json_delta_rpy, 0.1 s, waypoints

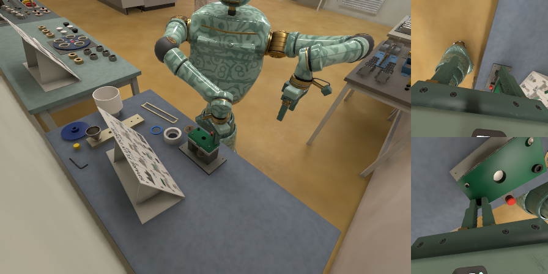R 483 55 141, 0 0 -100, -78 -63 0, 11. L 435 300 328, 0 0 -100, 86 -51 0, 81. Base. Camera 1089 104 792, -68 -11 -73, -23 97 7

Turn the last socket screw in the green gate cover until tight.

{"right": {"position": {"x": 0.2, "y": 0.1, "z": 1.4}, "rotation": {"roll": 0.0, "pitch": 0.0, "yaw": 0.5}, "grip": 0.21}, "left": {"position": {"x": 0.0, "y": -0.2, "z": -0.2}, "rotation": {"roll": -0.1, "pitch": 0.1, "yaw": -0.3}}, "base": {"forward": -0.1, "left": -0.3, "turn_left": 0.0}}
